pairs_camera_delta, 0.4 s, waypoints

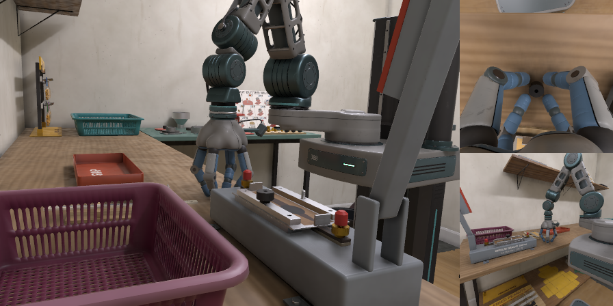R -20 83 847, -3 99 15, -36 13 -92, 37, tips 0 -28 158, 28 0 157, 0 28 157, -27 0 157. Camera 230, 3 -99 -15

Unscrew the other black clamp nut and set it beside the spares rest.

position x=+4 y=-66 z=-18 rotation rx=-0.9 ry=+23.6 rz=+3.7 grip=+1 thumb thumb_x=+0 thumb_y=+0 thumb_z=+0 index index_x=+0 index_y=+0 index_z=+0 middle middle_x=+0 middle_y=+0 middle_z=+0 ring ring_x=+0 ring_y=+0 ring_z=+0
